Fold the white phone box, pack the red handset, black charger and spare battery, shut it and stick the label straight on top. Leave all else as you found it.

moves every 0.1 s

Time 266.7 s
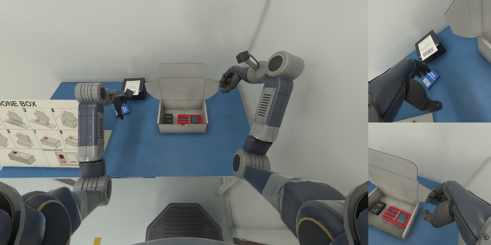C555 R541604367455589499498500600019t516534622i521565624m504570624r488571622l473573609e554616292 L430634364500600499515499401078t515500624i521407626m504407625r487406622l473405607e432624274 E500555

R506501542500500510500t499488503i500506501m500500501 L468512539500476501500e492484527
R499505544501501509500i500504501 L470512537501478501500
R497504528501501505500 L482507523501486501500
R499501508 L494502506
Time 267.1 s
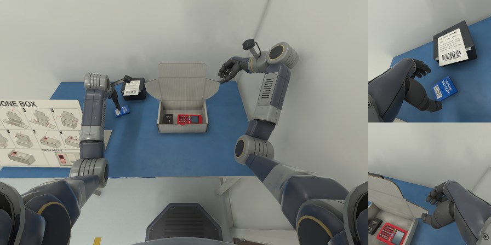C555 R542605385443582498498501600030t515525624i521570625m504570625r488570622l473573609e556609299 L416639380500600499547499412078t515500624i521407626m504407625r487406622l473405607e430617284 E500555

hold
hold
hold
hold
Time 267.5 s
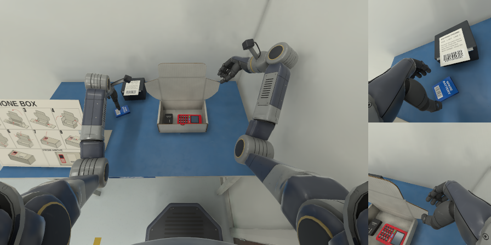C555 R542605385443582499498500600031t515524624i521570626m504570625r488570622l473573609e556609300 L416639380500600500548500412078t515500624i521407626m504407625r487406622l473405607e430617284 E500555

L500500501
R500500500 L500500501
hold
hold
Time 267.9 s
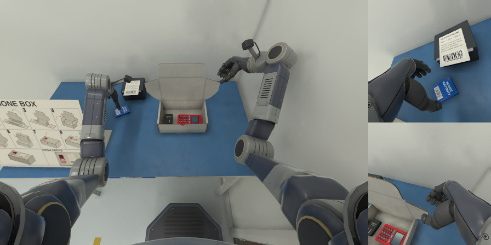C555 R542605386443582499499500600031t515524624i521570626m504570625r488570622l473573609e556609299 L416639381500600500547500412078t515500624i521407626m504407625r487406622l473405607e430617284 E500555

hold
L500513500t500499500
L499526501500502500500i500499500r500502500l500502501
L499529500t500494501i500502500m500502500
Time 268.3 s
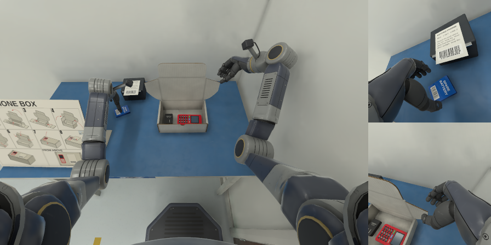C555 R542605386443582499499500600031t515524624i521570626m504570625r488570622l473573609e556609299 L416645381500600499546500411077t515499624i521407626m504407625r487407622l473405607e430618283 E500555

L499526500t500497500m500503500l500503501
L500523500t500494500m500502500r500502500
L501520499t500485500i500507501m500504500
L501512499t500498500i500501500m500501500
